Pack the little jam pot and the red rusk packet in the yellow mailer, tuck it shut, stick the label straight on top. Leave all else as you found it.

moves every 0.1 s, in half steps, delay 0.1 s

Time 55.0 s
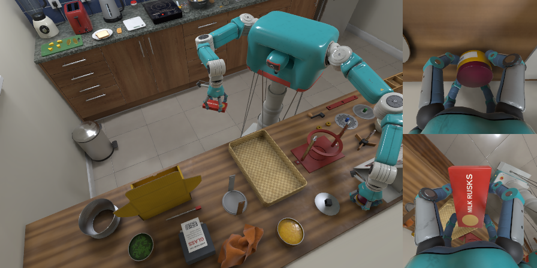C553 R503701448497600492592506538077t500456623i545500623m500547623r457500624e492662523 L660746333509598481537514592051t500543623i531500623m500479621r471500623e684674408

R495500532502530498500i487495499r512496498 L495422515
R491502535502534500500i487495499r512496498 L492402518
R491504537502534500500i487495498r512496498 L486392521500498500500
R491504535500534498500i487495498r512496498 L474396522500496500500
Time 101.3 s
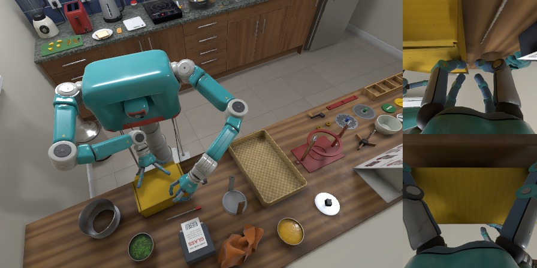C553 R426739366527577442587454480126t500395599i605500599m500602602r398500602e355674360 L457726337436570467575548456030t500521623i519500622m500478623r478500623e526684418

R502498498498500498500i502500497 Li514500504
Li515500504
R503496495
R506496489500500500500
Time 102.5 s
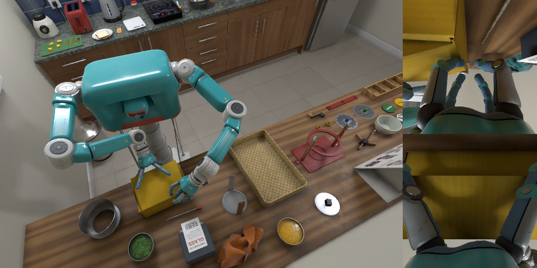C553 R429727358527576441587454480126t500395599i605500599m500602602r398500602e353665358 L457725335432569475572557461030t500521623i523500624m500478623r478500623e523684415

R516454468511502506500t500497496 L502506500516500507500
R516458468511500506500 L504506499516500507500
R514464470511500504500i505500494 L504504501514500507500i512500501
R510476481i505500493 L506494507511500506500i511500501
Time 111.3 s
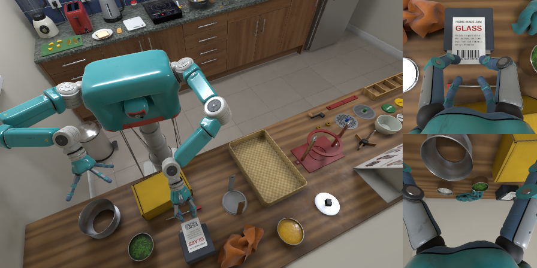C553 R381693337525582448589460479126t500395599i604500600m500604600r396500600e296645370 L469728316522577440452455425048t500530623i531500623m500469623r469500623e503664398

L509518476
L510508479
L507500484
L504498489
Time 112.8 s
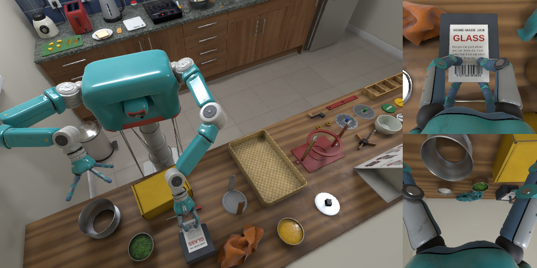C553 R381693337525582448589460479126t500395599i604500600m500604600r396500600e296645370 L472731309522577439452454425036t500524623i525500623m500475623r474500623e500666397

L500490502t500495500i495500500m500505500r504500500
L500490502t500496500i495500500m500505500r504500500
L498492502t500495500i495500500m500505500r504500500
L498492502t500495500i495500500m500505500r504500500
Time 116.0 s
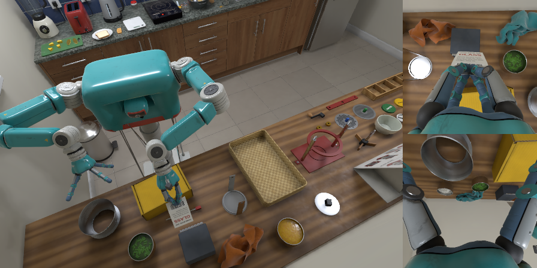C553 R381693337525582448589460479126t500395599i604500600m500604600r396500600e296645370 L456697327526577441457455422000t500506623i507500624m500494625r492500623e501642399

L433498578500492500500
L433506578500492500500t500489494m500516491r511499493
L434510573500492500500
L447512560500494500500e459496488
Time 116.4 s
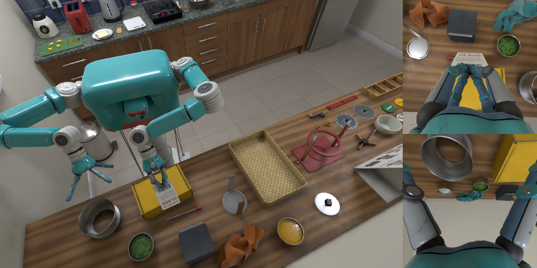C553 R381693337525582448589460479126t500395599i604500600m500604600r396500600e296645370 L443698342529577442462454420000t500506623i507500624m500494625r492500623e493641397

L462512543502496500500
L480506523
L495500507
L500498502500500500500
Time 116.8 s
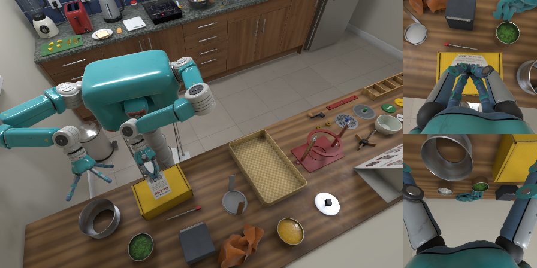C553 R381693337525582448589460479126t500395599i604500600m500604600r396500600e296645370 L437700350531577444464455419000t500506623i507500624m500494625r492500623e489641396

Li483499490r511499494
hold
hold
L500510498
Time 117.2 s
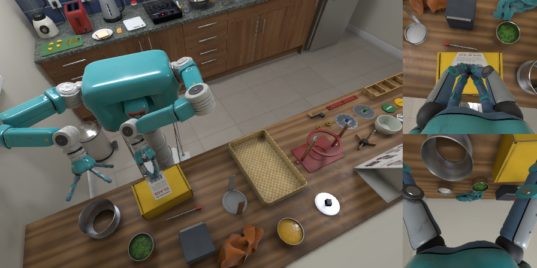C553 R381693337525582448589460479126t500395599i604500600m500604600r396500600e296645370 L437700350531577444464455419000t500506623i507500624m500494625r492500623e489641396

L499524496500498498500
L499534496
L500534498
L497530505504500501500t500489493i483499489m499515491r510499494
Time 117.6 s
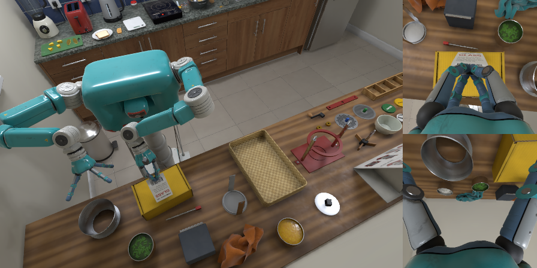C553 R381693337525582448589460479126t500395599i604500600m500604600r396500600e296645370 L437707348532577444464455418000t500506624i507500624m500494625r492500623e487645394

L494524511507500503500
L493520516509500506500
L492520518514500507500t500490494i483499489m499515491r510499494
L492518518516500509500i483499489m499515491r510499494
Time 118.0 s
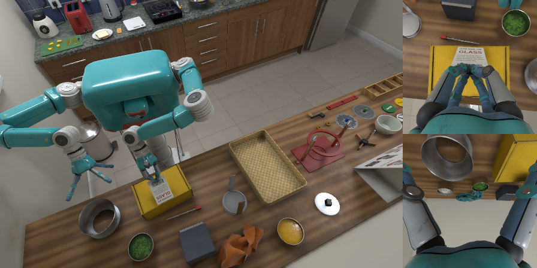C553 R381693337525582448589460479126t500395599i604500600m500604600r396500600e296645370 L435712351529581449465459416000t500506623i506500624m500494625r492500623e487649394

L491518516519500510500i483499489m499515491r510499495
L493522514523500513500i483499489m499515491r510499495
L494524509526500515500i483499489m499515491r510499495
L497522507528500515500i483499489m499515491r510499494
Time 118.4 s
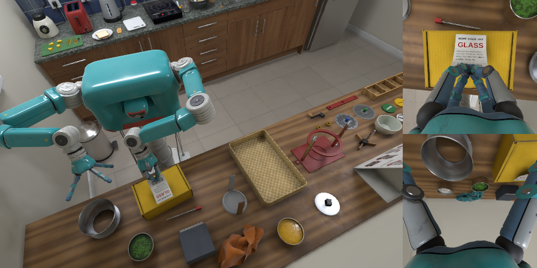C553 R381693337525582448589460479126t500395599i604500600m500604600r396500600e296645370 L434718354521591465469472409000t500506623i506500624m500494625r492500623e490653394

L499522504528500516500i482499489m499515491r510499494
L498518502523500513500i482499489m499515491r510499494
L498512502516500509500i482499489m499515491r510499495
L498504502507500505500i482499489m499515491r510499495
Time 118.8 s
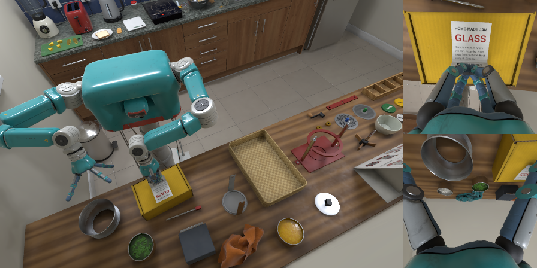C553 R381693337525582448589460479126t500395599i604500600m500604600r396500600e296645370 L433723355512598482471486405000t500506623i506500624m500494625r492500623e492658394

L498498502i482499488m499515491r510499494
Li482499488m499515491r510499494
Li482499488m499515491r510499494
L498498502502500502500t500492496i486499492m499512494r507499496
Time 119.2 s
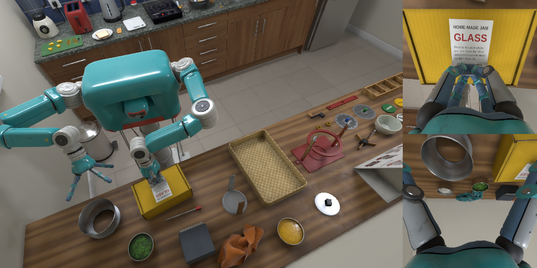C553 R381693337525582448589460479126t500395599i604500600m500604600r396500600e296645370 L433723355511598482471486405000t500506623i506500624m500494625r492500623e492658394

L500504502512500508500t500497499i495500498m500504498r503500499
L502512500521500514500t500501500i501500500m500499500r499500500
L502520498521500514500t500502500i502500500m500498500r498500500
L503528495517500511500t500503500i503500500m500497500r497500500
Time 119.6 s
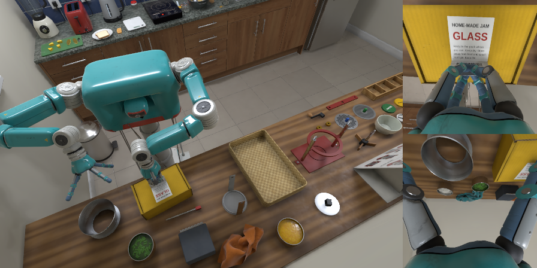C553 R381693338525582448589460479126t500395599i604500600m500604600r396500600e296645370 L433724355503600494471495404003t500508624i509500625m500492625r490500624e493661394

L505532495511500506500t500504499i503500499m500496500r496500499
L507534494507500503500t500513499i511500498m500487499r489500499
L509530494t500514500i514500498m500484498r485500498
Lt500513500i515500498m500484498r484500498
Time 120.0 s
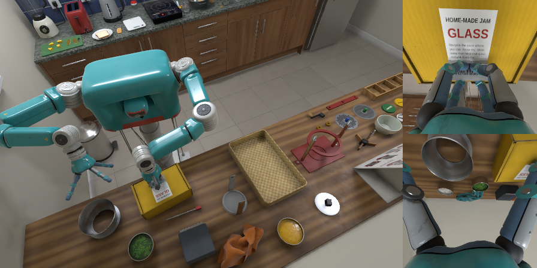C553 R381693338525582448589460479126t500395599i604500600m500604600r396500600e296645370 L432727355500600499471500404018t500515623i515500622m500484624r483500623e492665394

Lt500509500i513500500m500488498r488500498
Lt500506501i508500501m500497500r490500500
L501506504t500504502i505500501m500499500
L498504509t500507503i506500502m500498501r490500502
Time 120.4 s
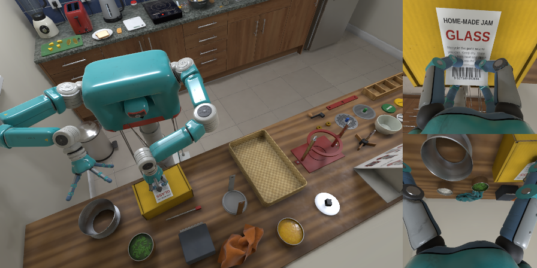C553 R381693338525582448589460479126t500395599i604500600m500604600r396500600e296645370 L433729354500600499471499404035t500521621i525500621m500472622r476500620e493665394

L493504516t500515503i512500503m500491501r486500503
L490506519t500521502i516500502m500486501r484500502
L492506518t500520501i514500501r489500501
L495508515t500517500i513500501m500492500
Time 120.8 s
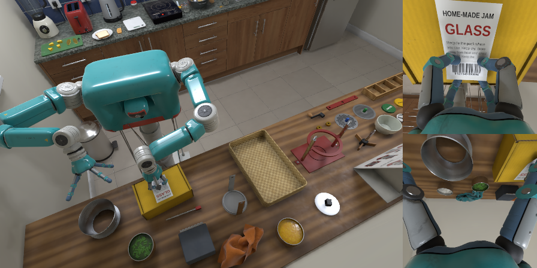C553 R381693338525582448589460479126t500395599i604500600m500604600r396500600e296645370 L431729357500600499471499404061t500536623i536500622m500462623r461500623e493665394

L498504509502500502500t500513500i511500501
L501492504t500509500i510500501
L504478501t500502500i509500501
L508474490t500496500i503500500
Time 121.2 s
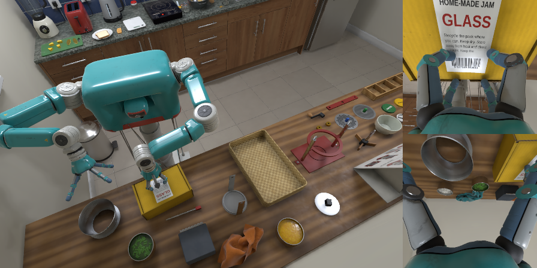C553 R381693337525582449589460479126t500395599i604500600m500604600r396500600e296645370 L432727358500600500471500404076t500548623i547500623m500459623r458500623e494664394

L512480479t500494500i497500500
L515496472i495500500
L515510474
L509522486
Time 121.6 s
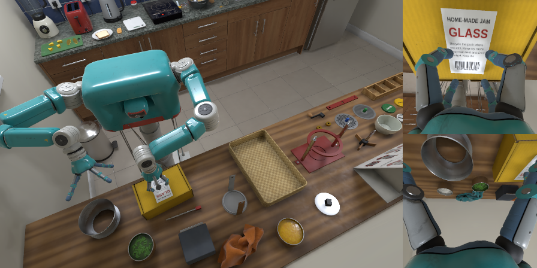C553 R381693337525582448589460479126t500395599i604500600m500604600r396500600e296645370 L434726353500600500471500404071t500543623i544500623m500458623r458500623e493664394

L503524495
L500516500
hold
L502498498t500500501
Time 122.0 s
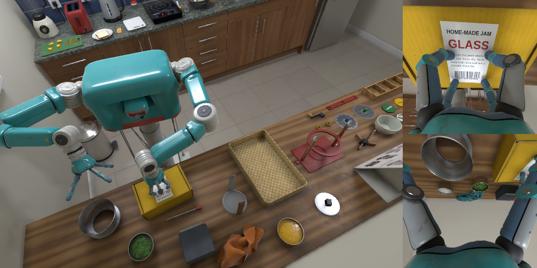C553 R381693338525582448589460479126t500395599i604500600m500604600r396500600e296645370 L435728352500600499471499404071t500542623i543500622m500458623r458500623e493665394

L505488493i499500501
L509488484
L510494481
L508508488
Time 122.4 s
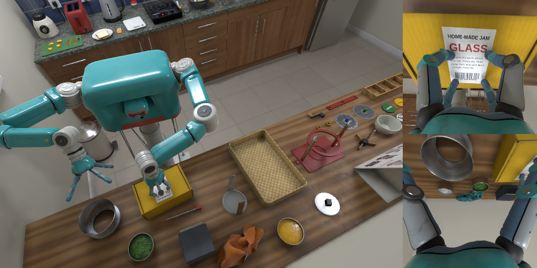C553 R381693337525582448589460479126t500395599i604500600m500604600r396500600e296645370 L436727349500600500471500404071t500542624i542500623m500458623r458500623e492665394

L503516495
L500512500
L502510500
L503500495t500501500i501500501
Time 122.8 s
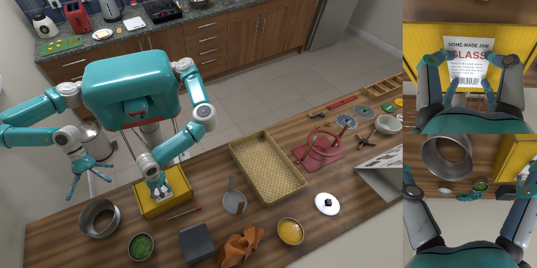C553 R381693338525582448589460479126t500395599i604500600m500604600r396500600e296645370 L437728348500600499471499404070t500542623i542500623m500458623r458500623e492665394

L506490491
L509490486
L509496486
L506508491
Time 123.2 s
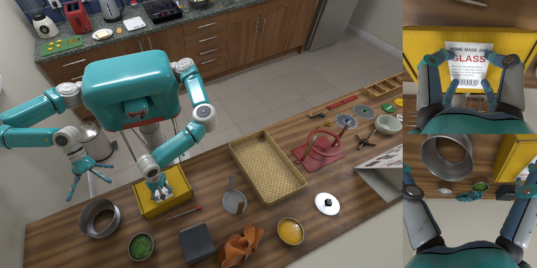C553 R381693337525582449589460479126t500395599i604500600m500604600r396500600e296645370 L439727345500600500471500404071t500542623i543500623m500458623r458500623e492665394

L501514496
L500514498
L500508500
L500492502500500500500i500500501
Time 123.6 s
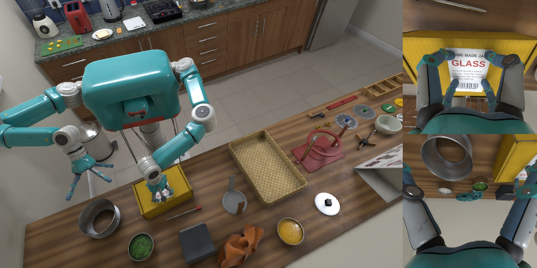C553 R381693338525582448589460479126t500395599i604500600m500604600r396500600e296645370 L439728344500600499471499404070t500542623i542500623m500458623r458500623e491665394

L497472507498500498500
L493446516491500496500
L487428527486500493500
L483422534484500491500
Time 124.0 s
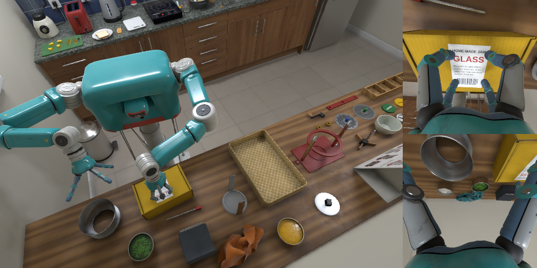C553 R381693337525582448589460479126t500395599i604500600m500604600r396500600e296645370 L438718347504600493471494404071t500542623i542500624m500458623r458500623e493658394

L479428537481500490500
L482442532484500491500
L485456528488500492500
L493476516493500495500
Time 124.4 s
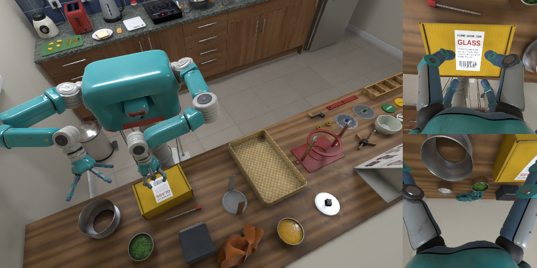C553 R381693337525582448589460479126t500395599i604500600m500604600r396500600e296645370 L434707353509598482471485405071t500542623i542500624m500458623r458500623e493649395

hold
L498498502
L498498502
hold
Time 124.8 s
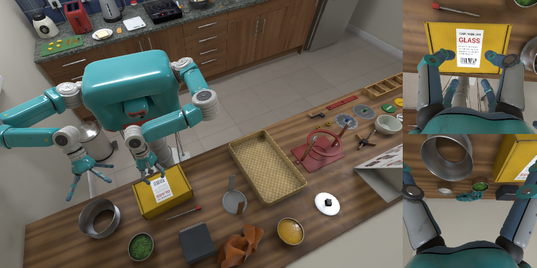C553 R381693337525582448589460479126t500395599i604500600m500604600r396500600e296645370 L434705354511597480471484406071t500542623i542500624m500458623r458500623e493648395

hold
hold
hold
hold
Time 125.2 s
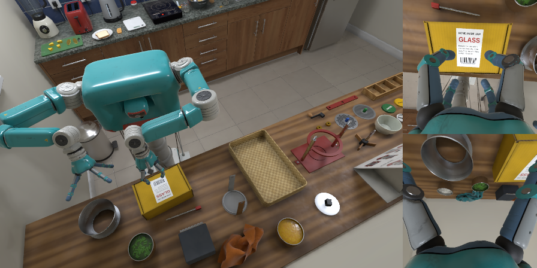C553 R381693337525582448589460479126t500395599i604500600m500604600r396500600e296645370 L434705354511597480470484406071t500542623i542500624m500458623r458500623e493648395

hold
hold
